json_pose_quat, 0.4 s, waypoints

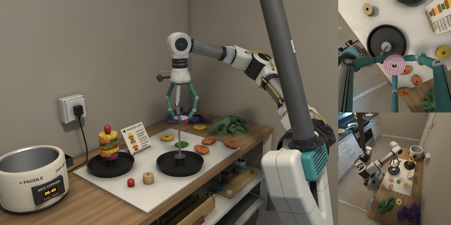R 584 -120 1021, 0 0 -100, 46 -89 0, 53, tips 0 -33 199, 28 16 199, -28 17 199. Base. Camera -104 776 1411, 61 -73 -31, -77 -63 -4
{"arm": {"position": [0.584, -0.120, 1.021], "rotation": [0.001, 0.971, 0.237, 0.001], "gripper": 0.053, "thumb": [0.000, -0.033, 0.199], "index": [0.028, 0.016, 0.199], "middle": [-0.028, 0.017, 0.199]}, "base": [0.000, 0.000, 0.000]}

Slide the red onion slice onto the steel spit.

{"arm": {"position": [0.566, -0.083, 1.021], "rotation": [0.000, 0.971, 0.238, 0.000], "gripper": 0.038, "thumb": [0.000, -0.027, 0.198], "index": [0.020, 0.011, 0.197], "middle": [-0.019, 0.011, 0.197]}, "base": [0.000, 0.001, 0.000]}
